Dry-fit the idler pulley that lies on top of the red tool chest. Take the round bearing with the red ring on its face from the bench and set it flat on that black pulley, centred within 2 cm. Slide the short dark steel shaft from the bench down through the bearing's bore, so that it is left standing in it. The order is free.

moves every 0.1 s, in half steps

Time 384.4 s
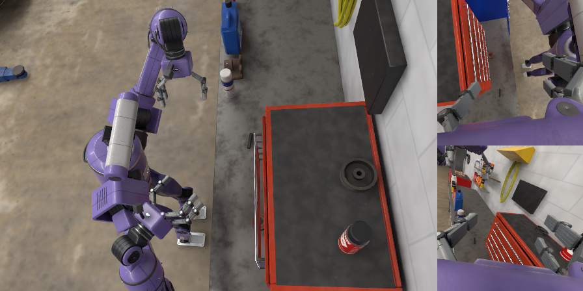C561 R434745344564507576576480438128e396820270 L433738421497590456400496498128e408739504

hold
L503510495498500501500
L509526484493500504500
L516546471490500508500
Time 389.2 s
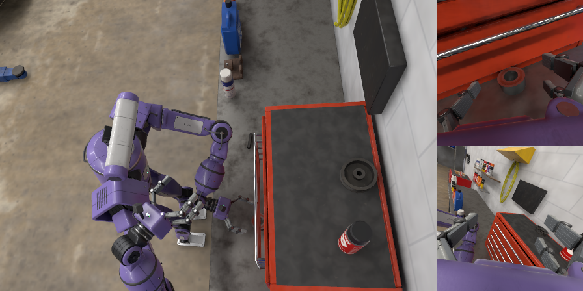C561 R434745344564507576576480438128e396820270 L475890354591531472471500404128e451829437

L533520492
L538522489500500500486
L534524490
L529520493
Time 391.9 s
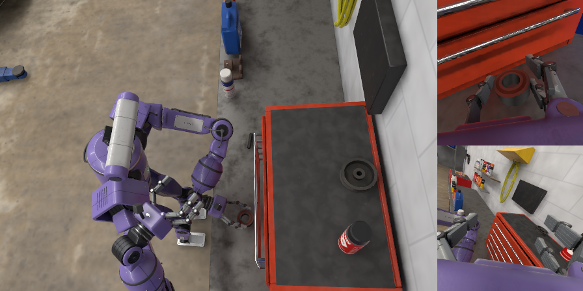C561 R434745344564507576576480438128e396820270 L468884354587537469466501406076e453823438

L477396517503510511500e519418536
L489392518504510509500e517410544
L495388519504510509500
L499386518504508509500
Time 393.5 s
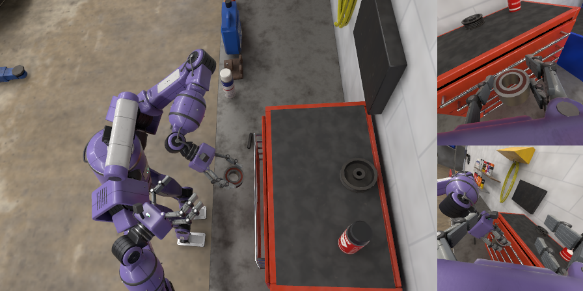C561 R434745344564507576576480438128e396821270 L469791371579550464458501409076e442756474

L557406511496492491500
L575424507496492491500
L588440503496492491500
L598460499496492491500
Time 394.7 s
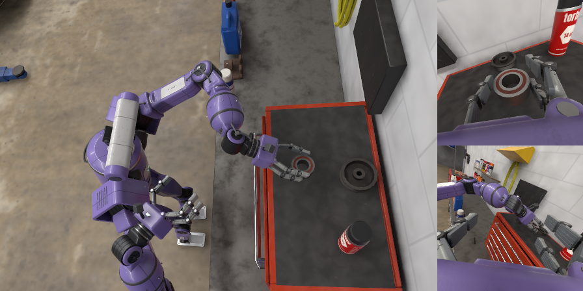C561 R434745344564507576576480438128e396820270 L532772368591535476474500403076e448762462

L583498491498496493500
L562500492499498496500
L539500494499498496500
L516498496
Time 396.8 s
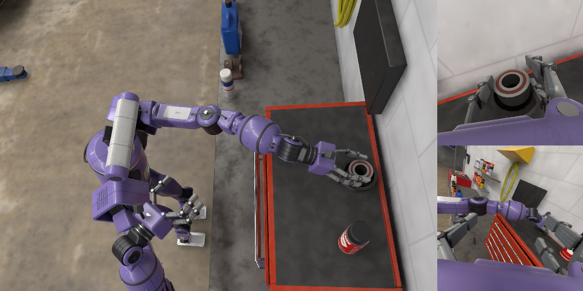C561 R435745344564507576576480438128e396820270 L576778363593531478477500403076e450777422

L498500501
hold
L500502500500500500530
hold
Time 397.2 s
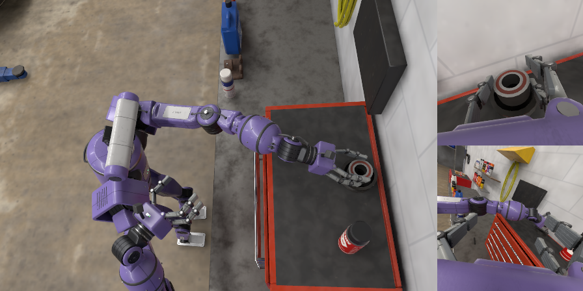C561 R434745344564507576576480438128e396820270 L576778363593531478477500403076e450777422

hold
hold
hold
hold
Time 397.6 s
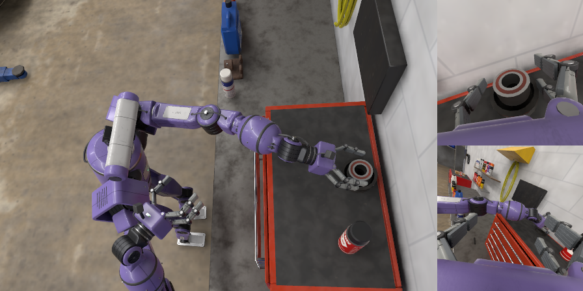C561 R434745344564507576576480438128e396820270 L576778363593531478477500403106e450777422

hold
hold
L484486504
L464470509
L443456520498498501500e504456586
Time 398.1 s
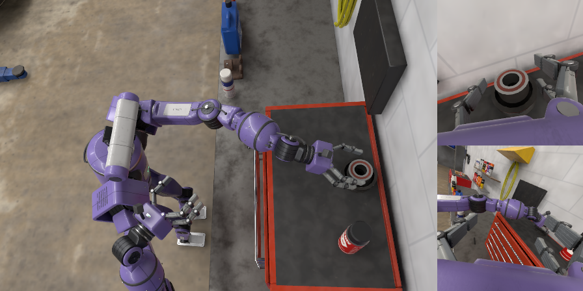C561 R435745343564507576576480438128e396820270 L573775364593531479477500403106e452774430

L427456526497498503495e496450592
L418464542492494508500
L415480556486488515490
L416492567483484518500
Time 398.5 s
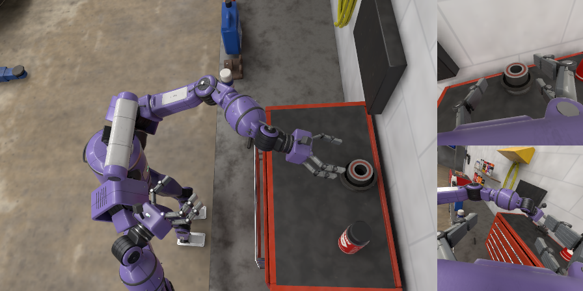C561 R434745344564507576576480438128e396821270 L555768373592534481483492402099e450765451

L417498571480482520492
L416500573480482522500
L416500573480482522496
L417500571480482522500e470480573
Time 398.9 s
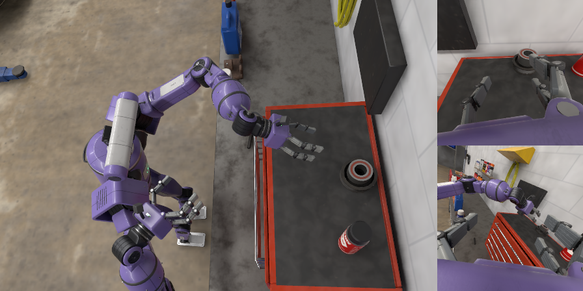C561 R434745344564507576576480438128e396821270 L537767389589544487498476403087e446762470

L417502571480482522495
L415500570480480522500
L415500570482480522495
L416500573482482522500
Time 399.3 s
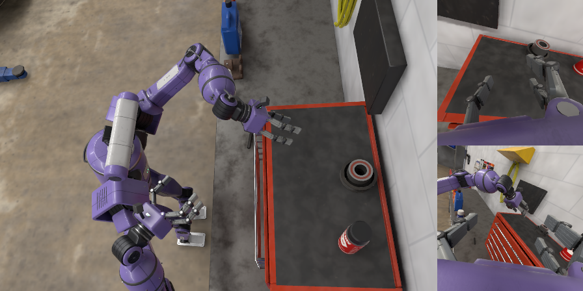C561 R434745344564507576576480438128e396820270 L518768405583555492516462409077e439759485

L416500573480482522495
L416502573480480522500
L415502570480480522495e451492559
L417508571480482522500e446498564
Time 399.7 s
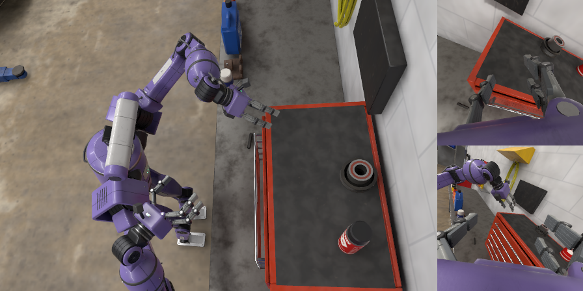C561 R434745344564507576576480438128e396821270 L500768421575566493534452419067e429758500

L417514571480480522494e444502562
L423534571481478524500
L431546566482480522495
L442566561482480522500
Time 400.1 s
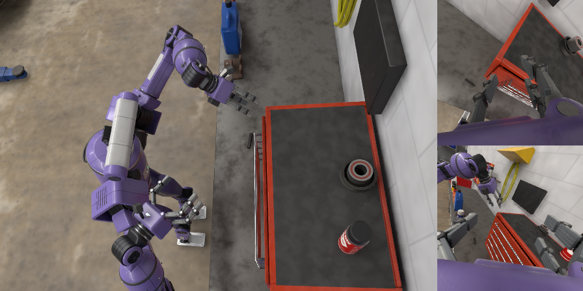C561 R434745344564507576576480438128e396821270 L483775436566575493553448433056e417761514

L452580556484480521495
L465594545487480519500
L478600536487482517497
L488604528490486516500e466522526
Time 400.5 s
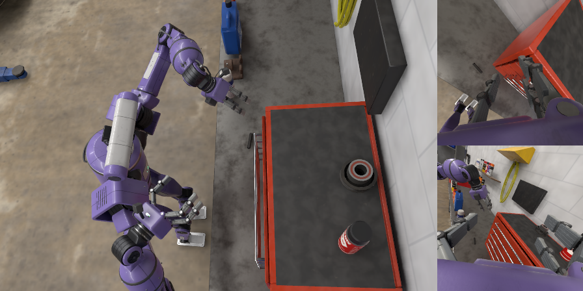C561 R434745344564507576576480438128e396820270 L475795446556583493569449448047e406768524

L493606525492486514496
L496606522494486513500
L498606522495488511497
L498606522495488511500
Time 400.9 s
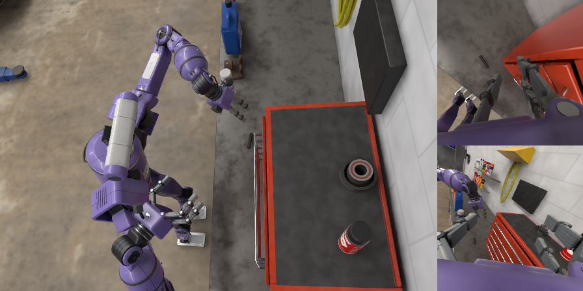C561 R434745344564507576576480438128e396820270 L474818451548587494578454458040e402773528

L498606522494488513500
L501606521494488513500
L501606521494488513496e505520503
L503606521497490512500e510524501
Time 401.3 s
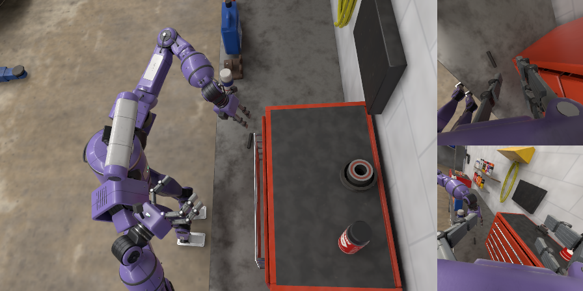C561 R434745344564507576576480438128e396820270 L474839456541591495585460467038e402779529

L505604522497490512500
L505606520496490514500
L505606520496492514500
L507606520498492514500
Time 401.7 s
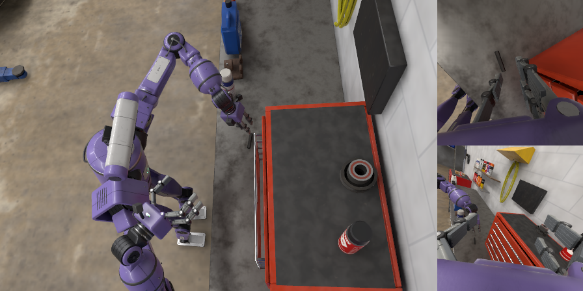C561 R434745344564507576576480438128e396820270 L475866461531595495592469475036e407787529

L509602521500492515500
L509596519501494513500e528538489
L510584517499494510500e526532488
L509564515500496508500
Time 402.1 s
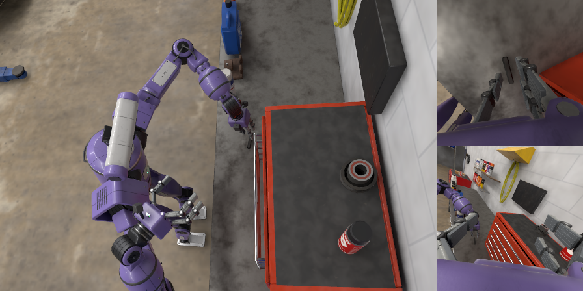C561 R434745344564507576576480438128e396820270 L478887465521598496596479480036e413796526

L504544509500498506500
L503516503
L499506502
hold
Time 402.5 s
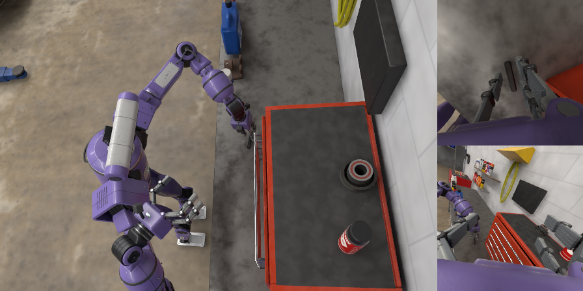C561 R434745344564507576576480438128e396820270 L478894466518598496596482481036e415799525

hold
L502510501500500500496
L502522501500500500495
L502526501
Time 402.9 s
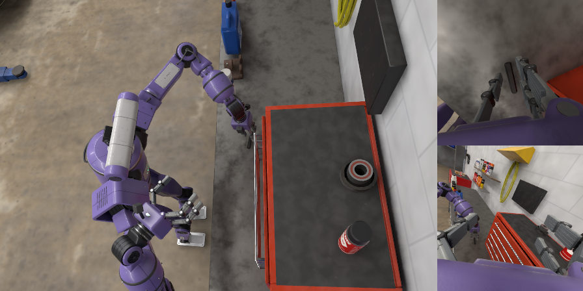C561 R434745344564507576576480438128e396820270 L478896467518598496596482481036e415800525

L504526501
L504524501
L504520501
L502510501
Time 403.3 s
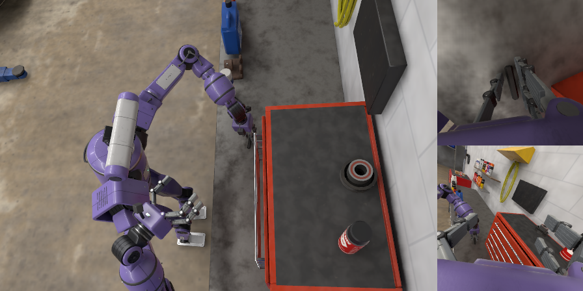C561 R434745344564507576576480438128e396820270 L479901467518598496596482481031e417803524

L500504500
L500504500500500500469
hold
hold
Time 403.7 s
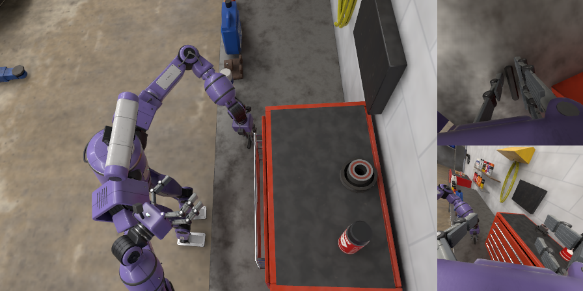C561 R434745344564507576576480438128e396820270 L479901467518598496596482481030e417803524

hold
hold
hold
hold
hold
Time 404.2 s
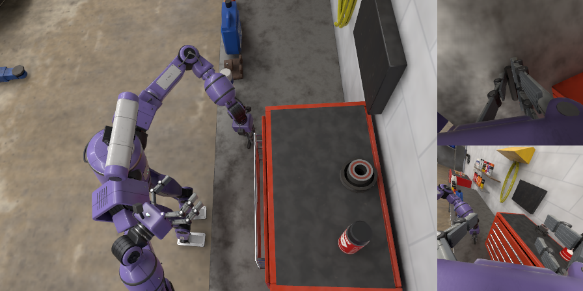C561 R434745344564507576576480438128e396820270 L479901467518598496596482481017e417803524

L492484500
L482462499
L475434493501506498500
L473416486501512496500
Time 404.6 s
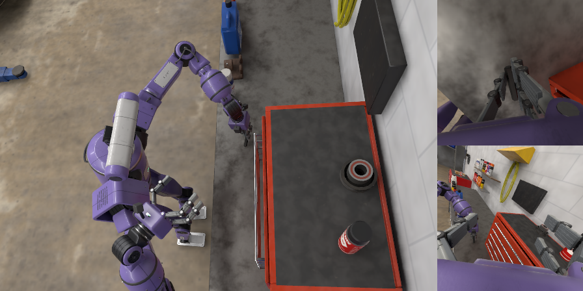C561 R434745344564507576576480438128e396820270 L475891466519598496595480478017e413799527

L480406476502520492500
L491402464503528490500
L496400460503532488500e490456497
L499398458504534486500e490458497
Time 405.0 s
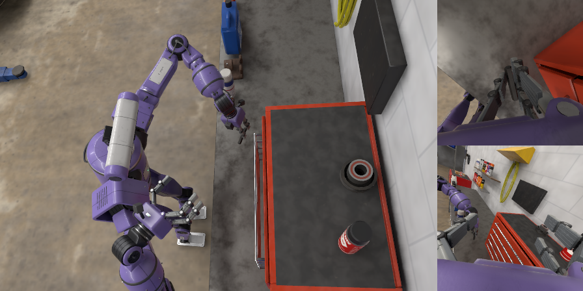C561 R434745344564507576576480438128e396820270 L473869458527596494586473458017e409789528

L499398456504534486500e492464498
L497402458504532486500e495468495
L501400457504532486500e498468493
L501400457504532486500e500470492
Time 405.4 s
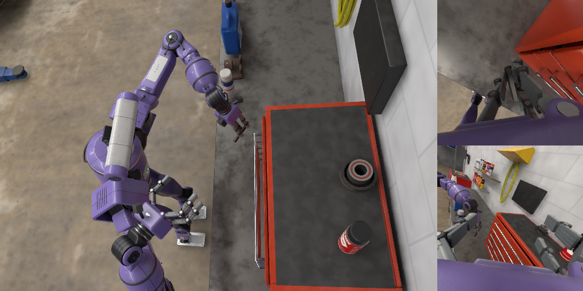C561 R434744344564507576576480438128e396820270 L472850450534593490572467439017e407781527

L501402457504530486500e505474489
L501402457504528485500e505472489
L501398457504526485500
L501400459506524485500
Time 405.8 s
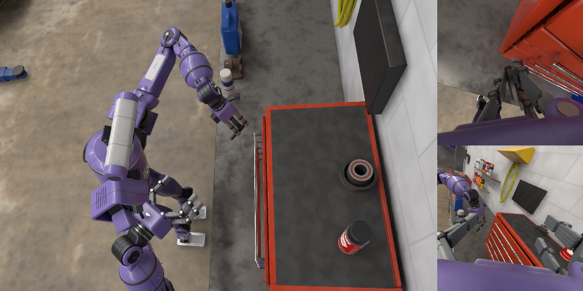C561 R434745344564507576576480438128e396820270 L472825439543589484551462423017e408775525

L503402457506524485500
L503400457504524485500
L503400457505522483500
L503400457505520483500e518468478
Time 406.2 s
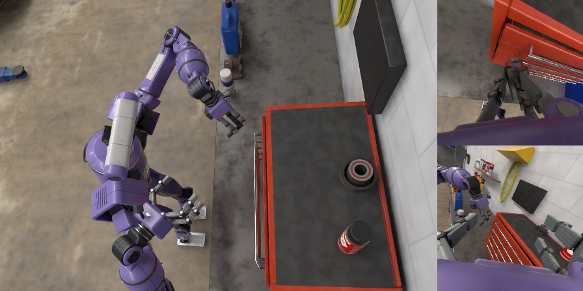C561 R434745344564507576576480438128e396820270 L473802430550584480531461414017e413769521

L503400457505520483500e520466472
L503400457505520483500e522468471
L507400456505520483500e523468469
L510402455505520483500e526470465
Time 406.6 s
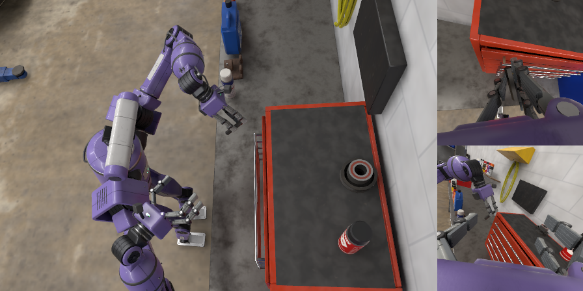C561 R434745344564507576576480438128e396820270 L474780420557578474512461409017e417762514

L517404453505520481500e527470462
L527410451506520479500e530472458
L547420448504520476500e530478456
L564438447505518474500
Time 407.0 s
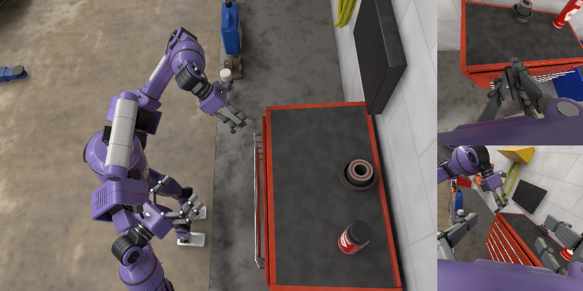C561 R434745344564507576576480438128e396820270 L482761409564570468492465407017e424756504

L581464451505512474500
L595488455505506474500
L601500456505504474500
L601500456503502472500e536512458
